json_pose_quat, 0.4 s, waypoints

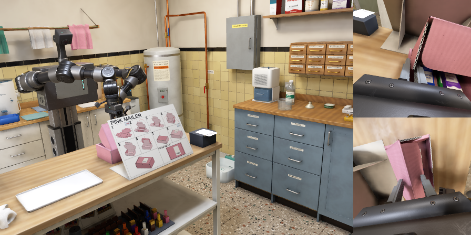R 643 4 177, 5 0 -100, -100 -2 -5, 44. L 633 138 103, 91 2 -42, 2 -100 0, 12. Base. Camera 2013 -766 643, -72 64 -28, 68 73 -5
{"right": {"position": [0.643, 0.004, 0.177], "rotation": [0.020, -0.714, 0.700, -0.017], "gripper": 0.044}, "left": {"position": [0.633, 0.138, 0.103], "rotation": [0.006, -0.844, -0.006, -0.537], "gripper": 0.012}, "base": [0.000, 0.000, 0.000]}

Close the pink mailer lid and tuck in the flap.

{"right": {"position": [0.643, 0.005, 0.176], "rotation": [0.020, -0.714, 0.699, -0.018], "gripper": 0.043}, "left": {"position": [0.628, 0.138, 0.104], "rotation": [0.005, -0.846, -0.006, -0.533], "gripper": 0.016}}
